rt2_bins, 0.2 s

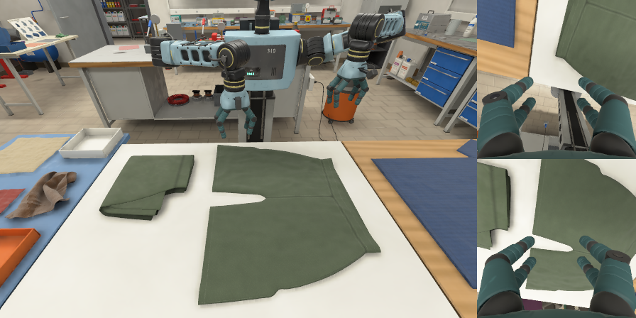R 511 -117 216, 0 0 -100, -23 97 -1, 65, tips 19 -40 131, 19 42 131, -19 42 131, -19 -42 131. L 398 263 259, 0 0 -100, 23 -97 0, 66, tips 19 40 131, 19 -42 131, -19 -42 132, -19 42 131. Base. Camera 1107 -108 571, -78 0 -62, 1 100 -1

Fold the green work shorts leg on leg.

0 115 125 119 128 129 150 144 128 129 128 128 124 128 128 124 128 128 132 128 130 126 115 128 130 150 149 128 124 128 128 133 128 128 133 128 128 123 128 128 128 128
